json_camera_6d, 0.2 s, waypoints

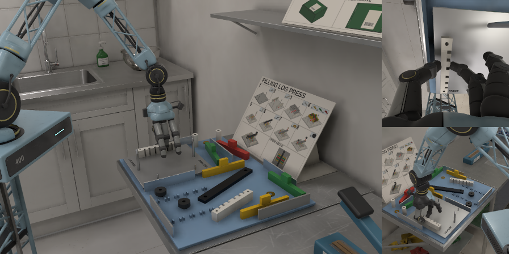R -113 65 1533, 5 94 32, 41 27 -87, 15, tips 0 -20 175, 30 95 176, 0 18 177, -30 94 176. Camera 1489, -4 -93 -37
{"arm": {"position": [-0.113, 0.065, 1.533], "rotation": [0.910, -0.180, 0.373, 0.411, 0.273, -0.870], "gripper": 0.015, "thumb": [0.000, -0.020, 0.175], "index": [0.030, 0.095, 0.176], "middle": [0.000, 0.018, 0.177], "ring": [-0.030, 0.094, 0.176]}}

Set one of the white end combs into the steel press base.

{"arm": {"position": [-0.113, 0.067, 1.534], "rotation": [0.910, -0.180, 0.373, 0.410, 0.274, -0.870], "gripper": 0.000, "thumb": [0.000, 0.009, 0.160], "index": [0.030, 0.095, 0.176], "middle": [0.000, -0.027, 0.150], "ring": [-0.030, 0.094, 0.176]}}
